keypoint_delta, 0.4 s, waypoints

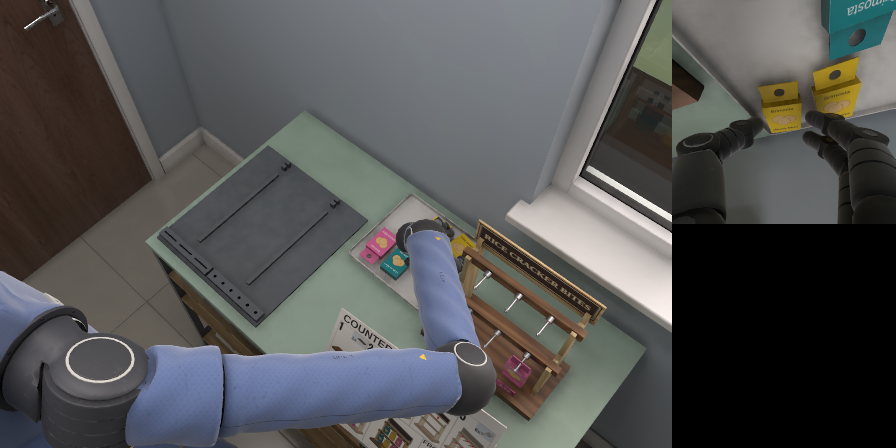R 241 1564 899, 47 81 36, -45 -14 88, 52, tips 0 -38 177, 15 37 178, -15 37 178. Base. Camera 1620, -4 85 53, 100 4 0

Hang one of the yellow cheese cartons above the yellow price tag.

R501518498501500495497499503t500499499i500500500m500500500 B500500500
